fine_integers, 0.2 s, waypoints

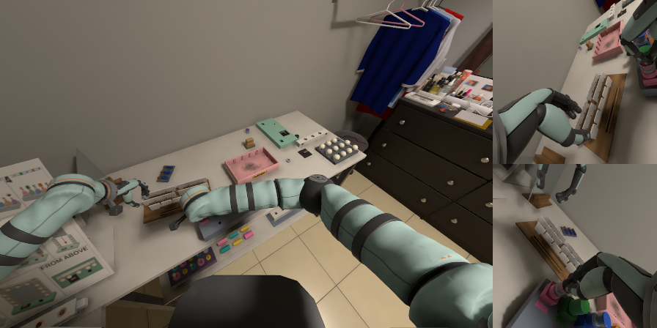R 374 176 132, 1 1 -100, 88 47 1, 0, tips 12 36 104, 20 41 105, 4 40 104. L 380 358 184, 0 0 -100, -98 17 0, 30, tips 12 -18 105, 20 -61 106, 5 -60 105. Base. Head 0 45. Camera 88 0 672, 68 0 -73, 0 -100 0
37437,17554,13162,16223,26887,140,0,1218,3599,10390,1975,4072,10496,419,3977,10427,37961,35794,18437,-20177,24024,-22,2994,1224,-1796,10465,2036,-6066,10577,493,-6035,10544,0,0,0,12,7860

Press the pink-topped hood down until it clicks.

37469,17563,12613,16241,26838,23,9,1418,4599,9990,1836,3538,10288,443,3577,10226,38213,35938,18320,-20195,24050,-6,2983,1239,-1722,10465,2034,-6072,10575,490,-6042,10541,11,-4,3,18,7861
